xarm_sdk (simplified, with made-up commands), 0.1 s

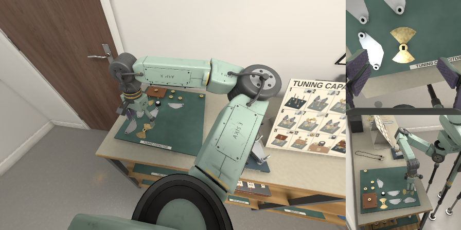R 544 202 89, 0 0 -100, -31 -95 0, 108. Base. Camera 234 12 495, 67 10 -74, 15 -99 0
arm.set_servo_cartesian([544.2, 202.2, 89.5, 180.0, 0.1, -18.2])
arm.set_gripper_position(762)
base.move(0.0, 0.0, 0.0)

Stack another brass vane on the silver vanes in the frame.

arm.set_servo_cartesian([544.1, 202.1, 77.1, 179.9, 0.1, -17.7])
arm.set_gripper_position(478)
base.move(-0.1, -0.1, 0.0)
